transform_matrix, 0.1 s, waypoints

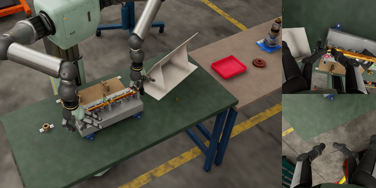R 576 -375 320, 1 1 -100, 58 81 1, 20, tips 0 -19 145, 23 103 129, 0 18 147, -23 103 129. L 472 99 164, 0 0 -100, -7 -100 0, 8, tips 0 14 144, 23 -104 128, 0 -11 146, -23 -104 128. Base. Camera 1395 -801 1438, -49 49 -72, 71 70 0
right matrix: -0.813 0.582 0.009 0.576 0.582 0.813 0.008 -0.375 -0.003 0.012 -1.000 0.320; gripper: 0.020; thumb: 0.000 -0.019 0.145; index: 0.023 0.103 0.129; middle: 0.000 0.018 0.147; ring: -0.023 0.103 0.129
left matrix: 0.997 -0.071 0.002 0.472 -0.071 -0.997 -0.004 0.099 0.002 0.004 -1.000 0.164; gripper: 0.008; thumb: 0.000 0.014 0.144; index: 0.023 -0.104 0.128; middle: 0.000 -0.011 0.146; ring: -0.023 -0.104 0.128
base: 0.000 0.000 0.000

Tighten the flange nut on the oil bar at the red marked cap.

right thumb: 0.000 -0.019 0.144; middle: 0.000 0.019 0.147
left matrix: 1.000 -0.024 0.002 0.472 -0.024 -1.000 -0.004 0.099 0.002 0.004 -1.000 0.166; gripper: 0.000; thumb: 0.000 0.011 0.143; middle: 0.000 -0.006 0.144
base: 0.001 0.000 0.000
